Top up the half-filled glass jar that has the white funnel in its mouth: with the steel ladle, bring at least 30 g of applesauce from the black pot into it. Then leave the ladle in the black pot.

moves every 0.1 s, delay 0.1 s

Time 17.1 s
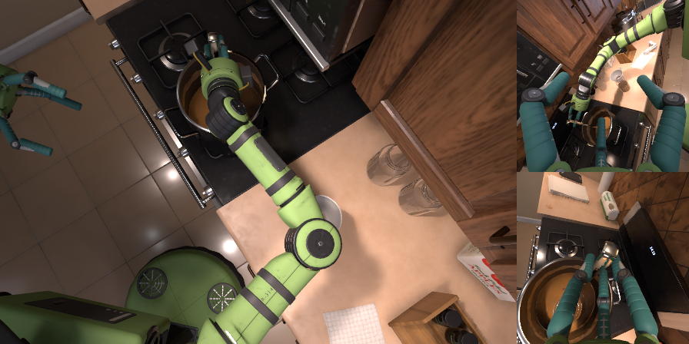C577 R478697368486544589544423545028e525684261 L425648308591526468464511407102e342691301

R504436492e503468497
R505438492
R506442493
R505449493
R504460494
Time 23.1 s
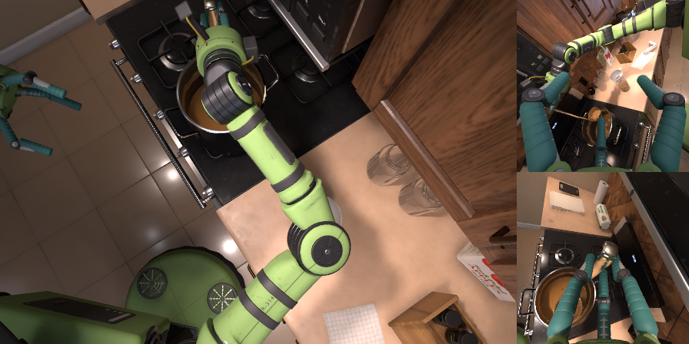C577 R480667365486543589544422544028e525669260 L425648308591526468464511407102e341690301

hold
hold
hold
hold
hold
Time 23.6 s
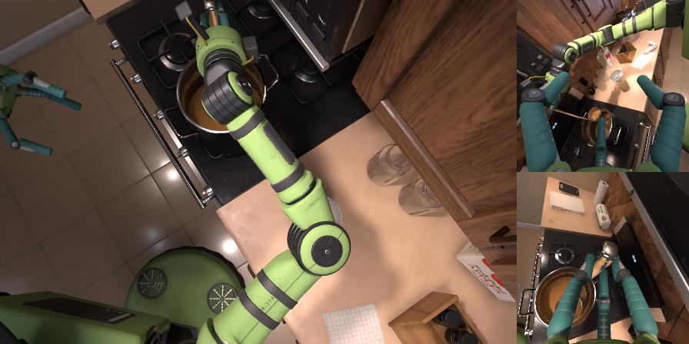C577 R480667365486543589544422544028e525669260 L425648308591526468464511407102e341690301

hold
hold
hold
hold
hold
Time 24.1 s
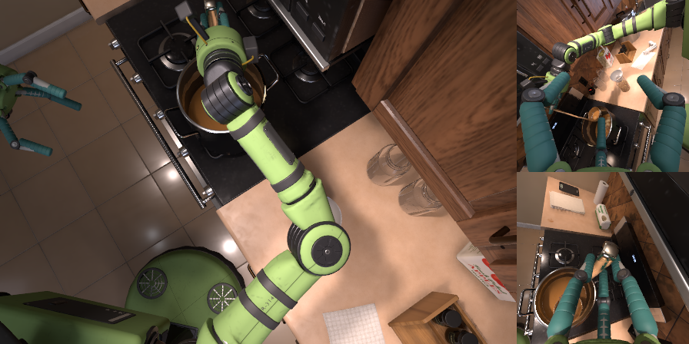C577 R480667365486543589544422544028e525669260 L425648308591526468464511407102e341690301

hold
hold
hold
hold
hold
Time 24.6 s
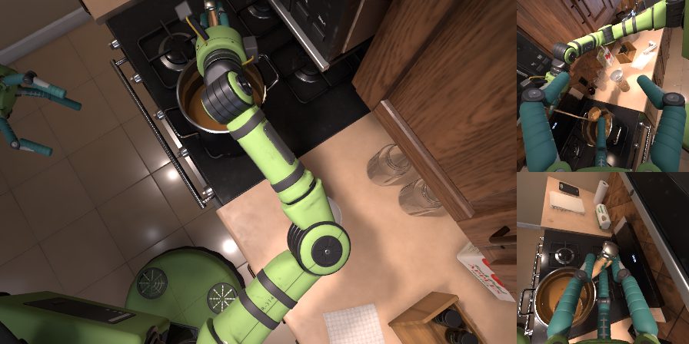C577 R480667365486543589544422544028e525669260 L425648308591526468464511407102e341690301

hold
hold
hold
hold
hold
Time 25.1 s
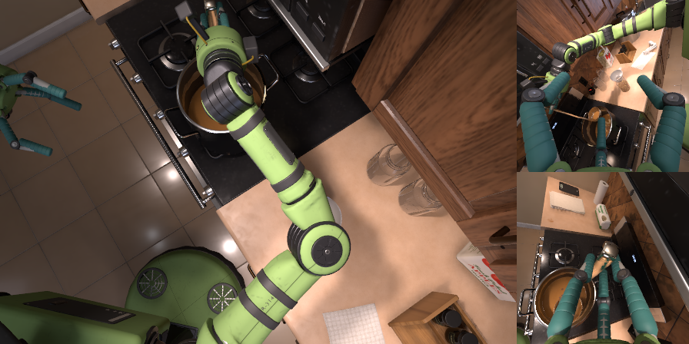C577 R480667365486543589544422544028e525669260 L425648308591526468464511407102e341690301

hold
hold
hold
hold
hold
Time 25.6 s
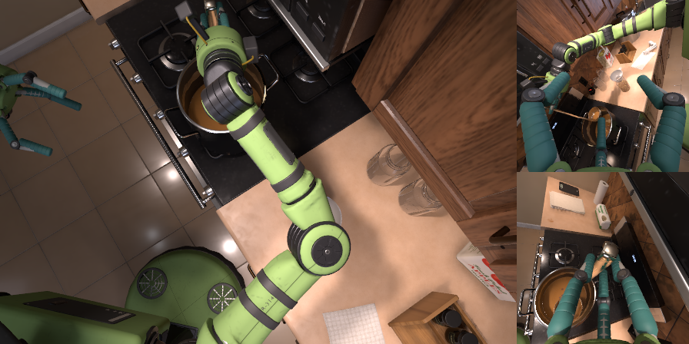C577 R480667365486543589544422544028e525669260 L425648308591526468464511407102e341690301

hold
hold
hold
hold
hold
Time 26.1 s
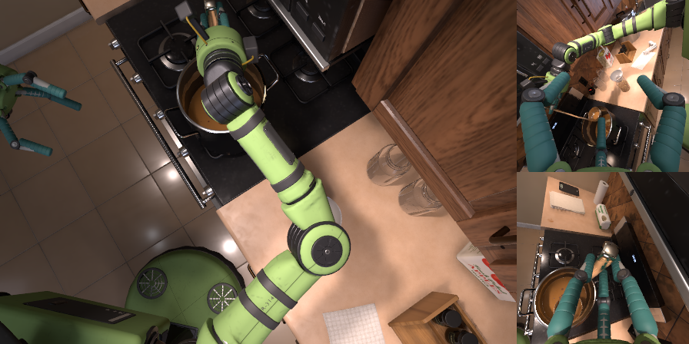C577 R480667365486543589544422544028e525669260 L425648308591526468464511407102e341690301

R500509501
R500520502
R499535503
R499547504500500499500
R496560505499500497500
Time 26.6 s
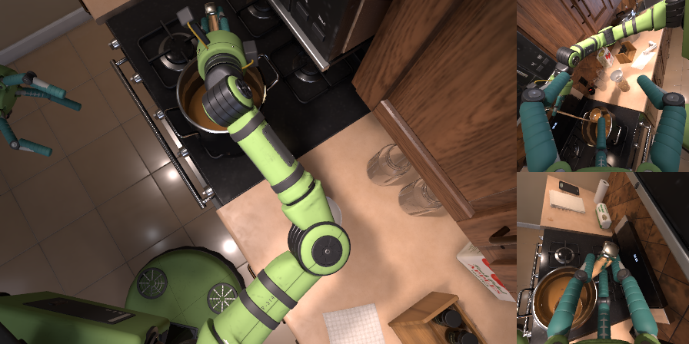C577 R480674365486543589544422544028e525673260 L425648308591526468464511407102e341690301

R493569507499500495500
R487575508498500492500
R481577509497500489500e487530511
R474575509497500486500e480527516
R470571510497500484500e473524521
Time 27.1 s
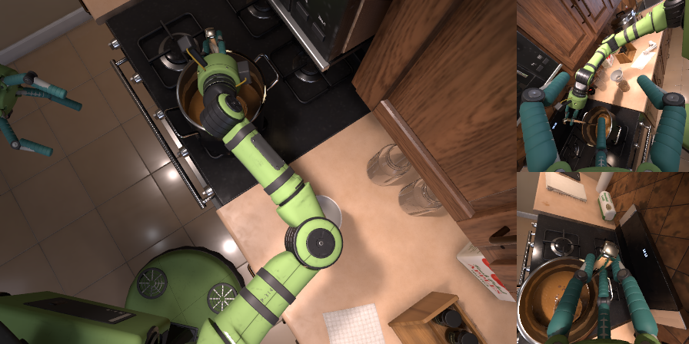C577 R476701369490545589536419546028e523685263 L425648308591526468464511407102e341690301

R469564509497500483500e470520522
R471556508497500484500
R479546505
R489537503498500495500
R499524500500500501500
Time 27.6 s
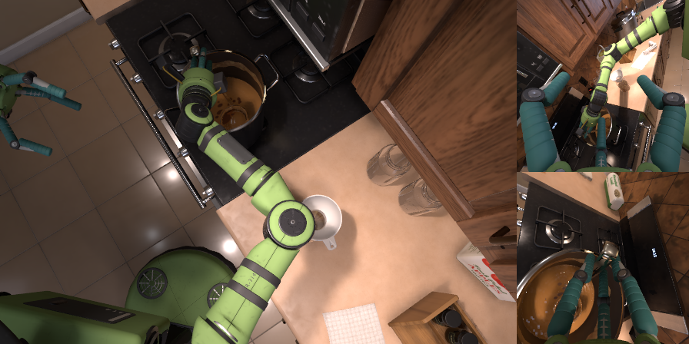C577 R466722372499549587521415548028e513692269 L425648308591526468464511407102e342690301

R507514498500500506500
R511505497501500508500
R513500497501500509500
R513497497501500509500
R513496498501500509500
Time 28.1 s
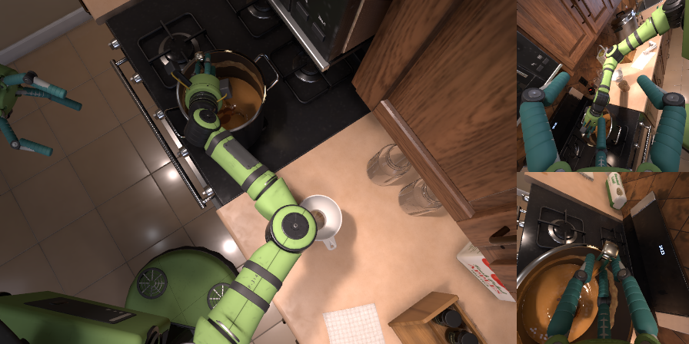C577 R469725371494547588529417547028e516695266 L425648308591526468464511407102e342691301

R514496497501500510500
R514496497502500510500
R514495497502500510500
R513495497502500509500
R511495498501501509500
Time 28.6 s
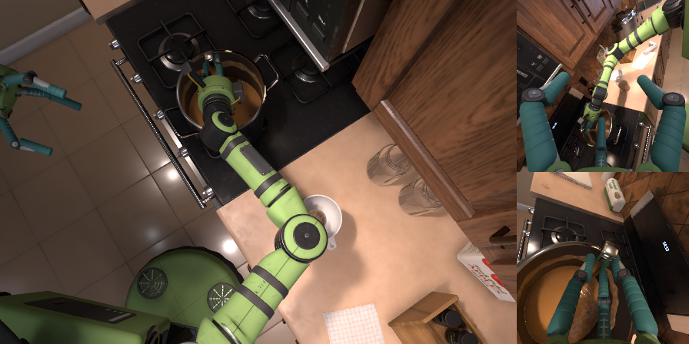C577 R475724370488544589540420545028e521697262 L425648308591526468464511407102e342691301

R507493498501501508500
R504488499
R501482499
R499477499
R499474499500500501500
